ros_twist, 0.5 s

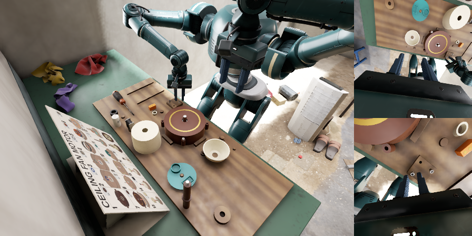R 288 -99 874, 0 0 -100, 74 -67 0, 22. L 388 224 1175, 1 -2 -100, -2 -100 2, 46. Base. Camera 784 460 1485, -46 -54 -71, -75 66 -1

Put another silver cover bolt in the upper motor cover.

right_twist: {linear: {x: 0.000, y: 0.000, z: -0.016}, angular: {x: 0.00, y: 0.00, z: 0.00}}
right_gripper: {position: 0.022}
left_twist: {linear: {x: 0.000, y: 0.000, z: 0.000}, angular: {x: 0.00, y: 0.00, z: 0.00}}
left_gripper: {position: 0.046}
cmd_vel: {linear: {x: 0.000, y: 0.000}, angular: {z: 0.000}}
